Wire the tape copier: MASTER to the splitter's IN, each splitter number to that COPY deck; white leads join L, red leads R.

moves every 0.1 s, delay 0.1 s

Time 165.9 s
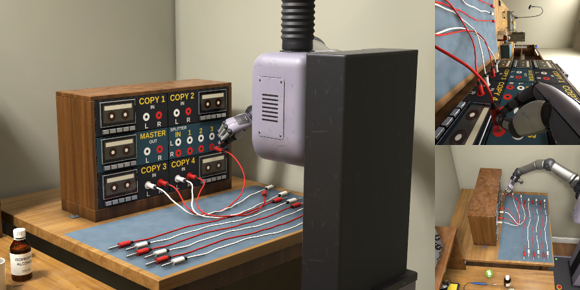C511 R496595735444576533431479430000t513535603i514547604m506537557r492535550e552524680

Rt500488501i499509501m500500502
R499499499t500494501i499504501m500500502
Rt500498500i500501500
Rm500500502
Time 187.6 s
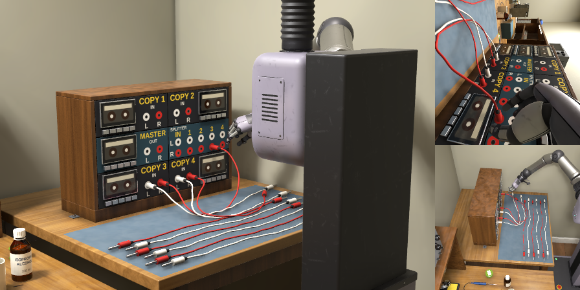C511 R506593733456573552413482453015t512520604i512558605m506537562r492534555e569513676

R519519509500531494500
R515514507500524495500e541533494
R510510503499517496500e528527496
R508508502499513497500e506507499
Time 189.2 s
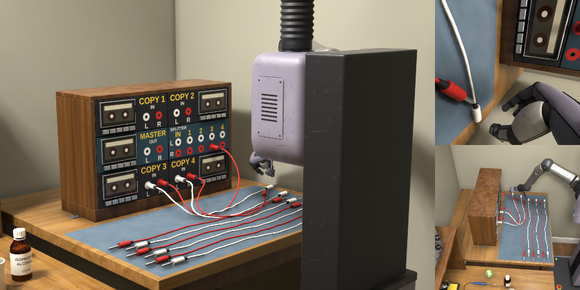C511 R531621748540573555420500560014t513520604i512558605m506537562r492534555e543522678

hold
hold
hold
R499508499
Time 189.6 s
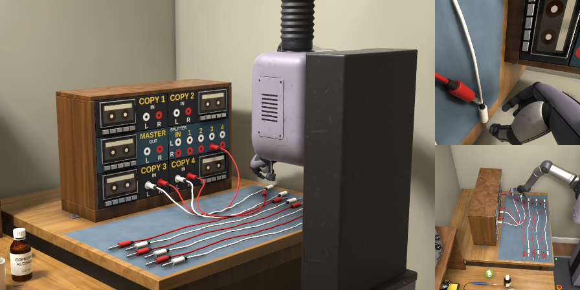C511 R531623749541573555420500560014t513520604i512558605m506537562r492534555e543524678

R499517499499501500500
R499523499
R499522499
R500515499
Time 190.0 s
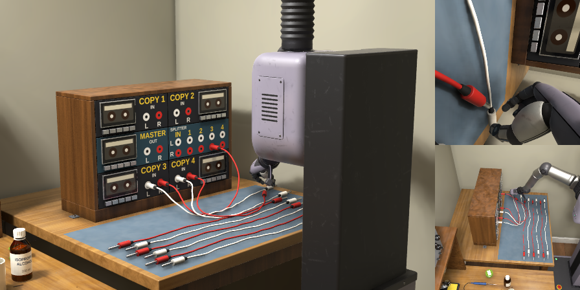C511 R531628749541573554421500561014t513520604i512558605m506537562r492534555e542528679

R500508499
hold
hold
hold
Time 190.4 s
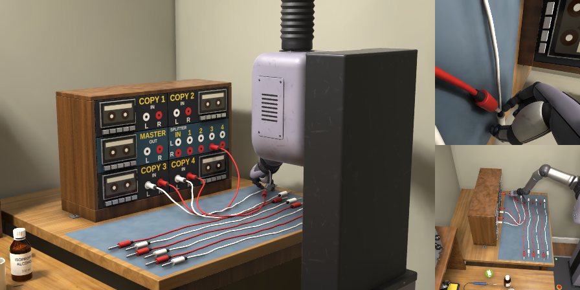C511 R531631749541574554421500561014t512521604i512558605m506537562r492534555e541532679

R500492499
R500484499
R500478500t501500500e506480499
R500477499
R500483499
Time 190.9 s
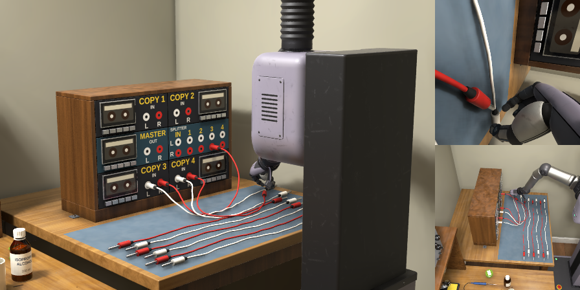C511 R531628749541574554421500561014t513521604i512558605m506537562r492534555e542528679

hold
hold
R500498499
hold
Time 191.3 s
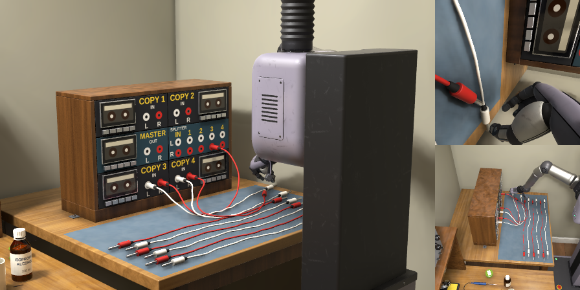C511 R531624749541574554421500561014t513521604i512558605m506537562r492534555e543525678

hold
R501501499498495502500
R503504500495490503500
R504509501494487504500
R505513501494487504500
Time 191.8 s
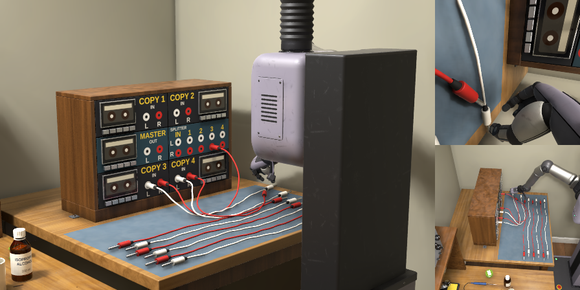C511 R531625749537576554417500556014t513521604i512558605m506537562r492534555e546525679

R505516501496491503500
R504515501
R502510501
R501505500
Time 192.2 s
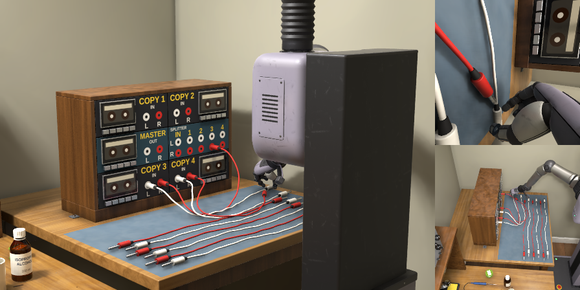C511 R532630750529579553412500548014t513521604i512558605m506537562r492534555e556530681

hold
hold
hold
Rt500505500i500496500
hold
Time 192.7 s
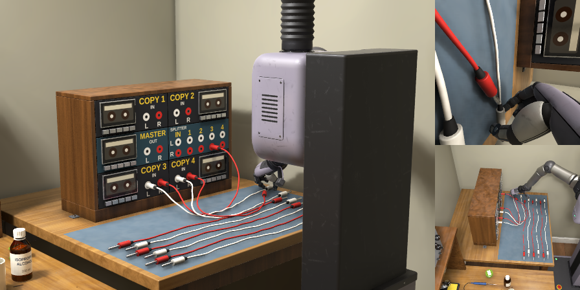C511 R532631750529579553412500548014t513521604i512558605m506537562r492534555e556532681

Ri500496500
Rt500504500i500496500
Rt500504500i500496500
Rt500504500i500495500
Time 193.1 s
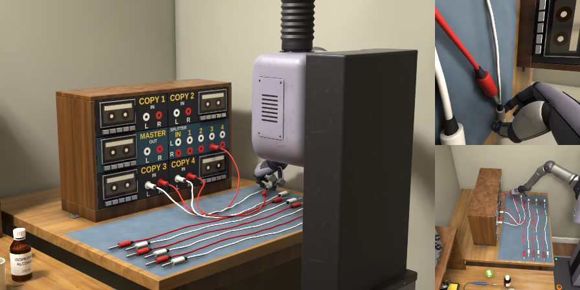C511 R533631750529579553412500548006t512526604i513553605m506537562r492534555e556532681

Rt501505500i501495500
Rt501505498i501495498
Rt502514494i503485494m500500498r500500498
Rt502518492i503482492m500500497
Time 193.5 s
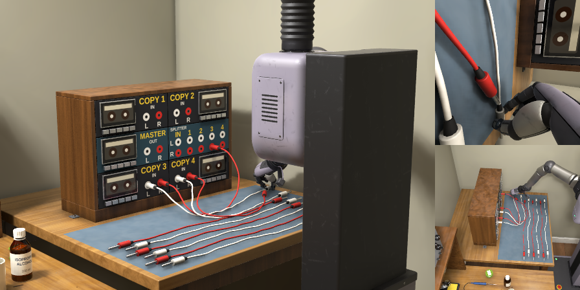C511 R532631750529579553412500548003t513528604i513551605m506537562r492534555e556532681

R499493498t501511496i502489496r500500497
R499482497t501510497m500500497
R496466493500498500500r500500498
R491450486500494501500m500500497r500500498
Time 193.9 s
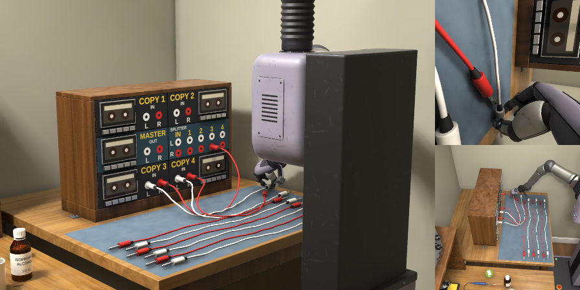C511 R532629750529579553412500548002t513529604i514550605m506537558r492534552e556530681

R487442479501486503500r500500498
R484443473501476505500t501512496i501488496m500500497r500500498
R482452471502469506500t502515495i502486495r500500498
R482461472502467507500t502518493i502484493m500500498r500501498
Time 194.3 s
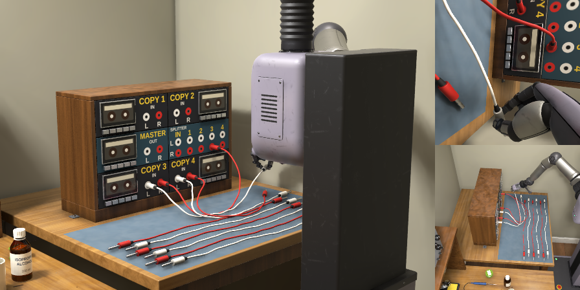C511 R528612744518580558406497533002t512529604i513550605m506537555r492534549e564516678

R481468474502468506500t503521491i503481491m500501498
R482472478502471505500t503523490i504478490e582565474
R487473482503473504500t503524489i504477489r500501499e562563476
R492473485503475504500t504524489e540547480
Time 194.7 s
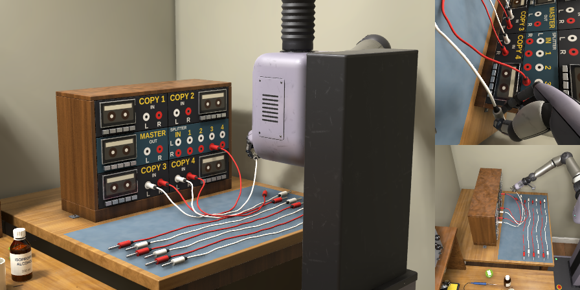C511 R520602735491580560400490499001t512530604i515549605m506538553r492535548e591524671

R492470484503474505500i503477488
R486467479502469507500
R481464476502464508500t505518493i502482492r499501499
R476463476503461509500t505513496i502487495
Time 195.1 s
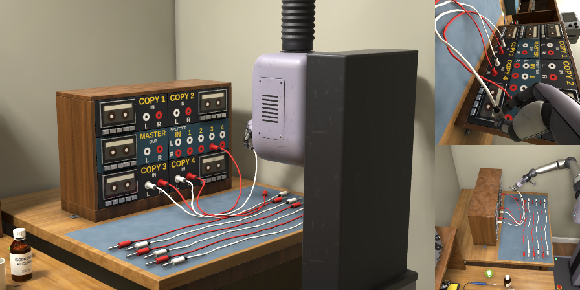C511 R517593730470577556406486470001t511530604i514549605m506538553r492536547e601536666

R472469482503463508500t505516494i501484493
R467484495502471506500t505519492i500481491e464489523
R465499506501481504500t504514495i499486494e456493525
R467510513t504510497i500490497e455500524
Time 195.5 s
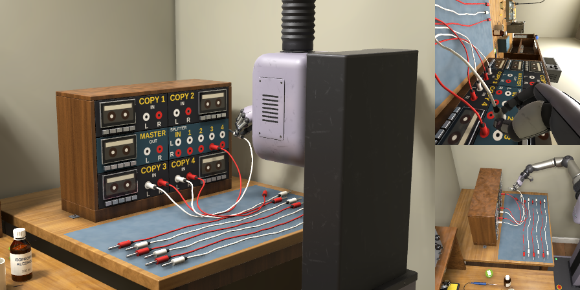C511 R508584726446573542425481437002t513529604i513549605m506538553r491537546e595532670

R474513513500495502500i502491497e463502517
R484509509
Rt501511496i502490496
R498501500501500500500
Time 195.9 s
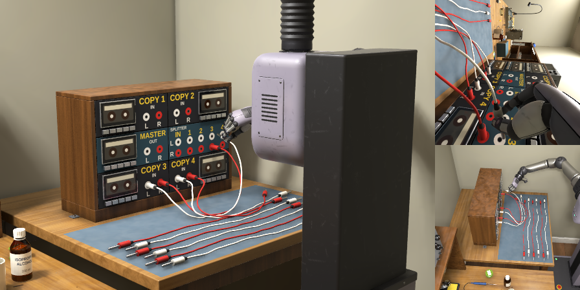C511 R500588730442572538430479432002t515529604i514550605m506538553r491537546e583532676

R500499499
Rt500510497
hold
R499499499502500495500
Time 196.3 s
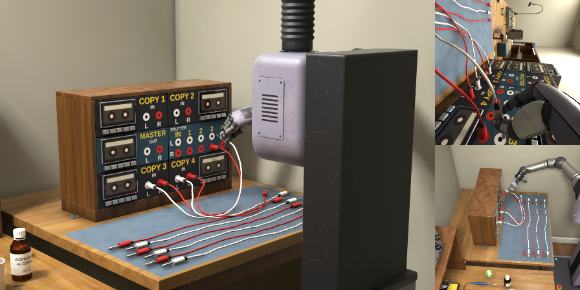C511 R499588730442571539430479432002t515529604i514550605m506538553r491537546e582532676

R498498499504499489500
R496497499507498482500
R496497499509498477500
R496497499510497474500
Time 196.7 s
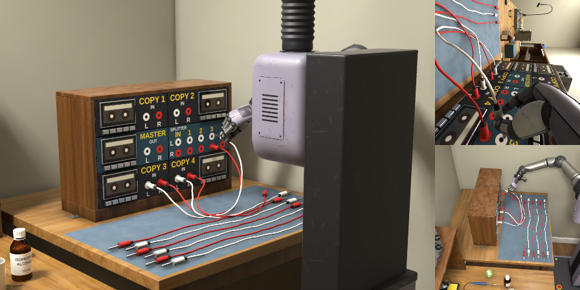C511 R499588730450576541429491430002t514529604i514550605m506538553r491537546e581530677

R496497500511497473500
R496497500511497473500t500512496i502489496
R496497500511497473500t499511497i501490497
R496497501510498475500
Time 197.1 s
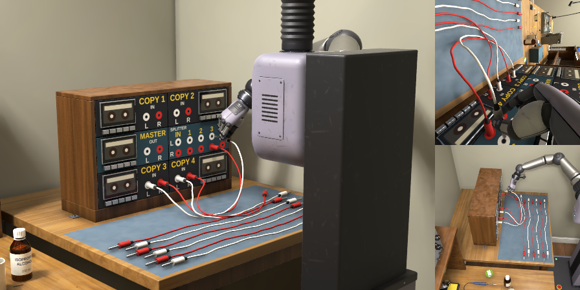C511 R498588730472582549433519429002t514529604i514550605m506538553r491537546e574521677

R495497502509498479500i501489496
R496498501506499486500
hold
hold
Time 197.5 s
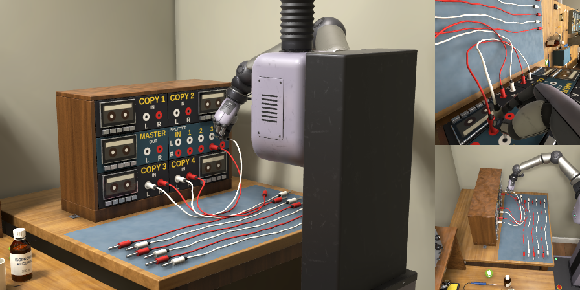C511 R498588731489582556441540430002t513529604i513550605m506538553r491537546e563513677

hold
R500498499
hold
R498499500500501500500
R496499501500503500500
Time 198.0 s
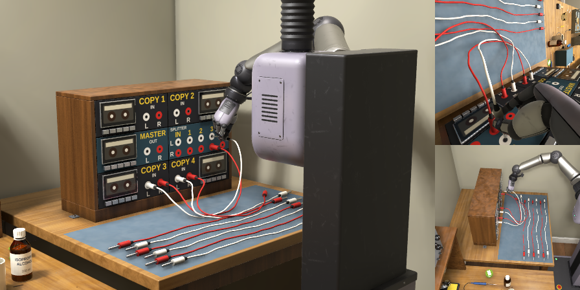C511 R498588731490582556441541430002t513529604i513550605m506538553r491537546e562512677

R494499503500505500500
R492499505
R492499505
R494500503500501500500
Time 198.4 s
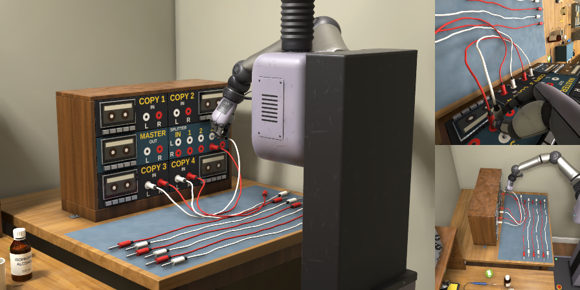C511 R496588733492582557438541433002t513529604i513550605m506538553r491537546e560512677

R497499501
hold
hold
hold
Rt500509497i501491497
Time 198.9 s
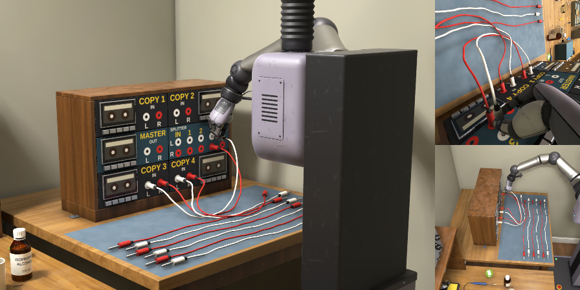C511 R495588734492582557438541433002t513529604i513550605m506538553r491537546e558513677

Rt500504499i500496499
Rt500499500i500501500
Rt500498500i500502500
Rt500497500i500503500
Rt500495500i500504500
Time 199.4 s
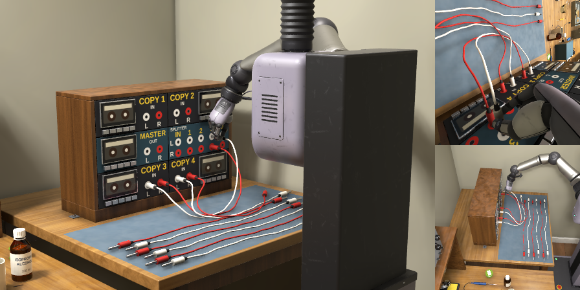C511 R495588734492582557438541433005t513528605i513552605m506538553r491537546e558513677

Rt500495500i500503500m500500503r500498504
Rm500498506r501497505
Ri500501500m500498506r501498506
Rr500499505
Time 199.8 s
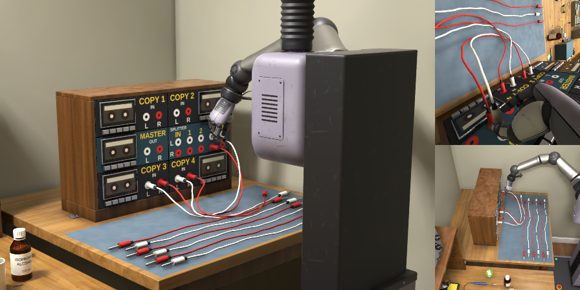C511 R495588734492582557438541433011t513523605i513556605m506537556r491534549e558513677

Rm499499503r500500504
Rm499500502
hold
Rm500501501
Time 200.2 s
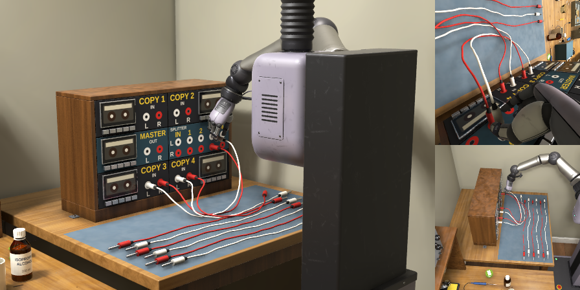C511 R495588734492582557438541433011t513522605i513557605m505536561r492534555e558513677

Rm500501501
R501500499502500501500m500501501
R502501498506499505500
R504503496511498510500m500500501
R505505494514497514500
R506505493516497516500
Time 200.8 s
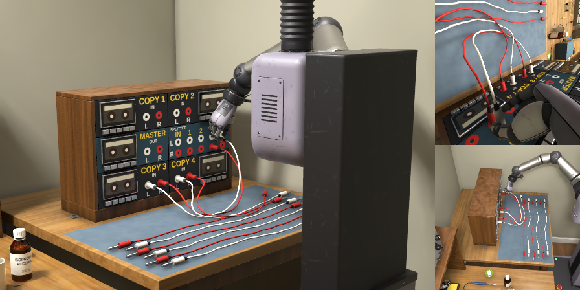C511 R496588734487577562436541435012t513522605i513557605m505536562r492534555e561513677

R505505493516497515500
R504504494513498513500
R502502495509498508500
hold
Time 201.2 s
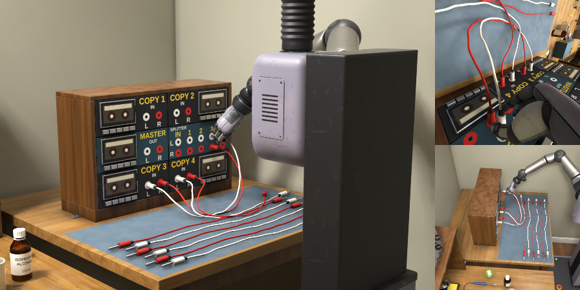C511 R497590732474563573431541440011t513522605i513557605m505536562r492534555e572514676

hold
R500500499500500501500
hold
hold
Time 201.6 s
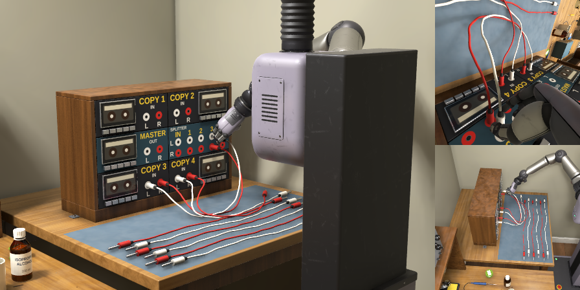C511 R497590732472561574431541440011t513522605i513557605m505536562r492534555e575515675

Rt500503500i500498500
R499499499t500505500i500496500
Ri500496500
Rt500505500i500495500
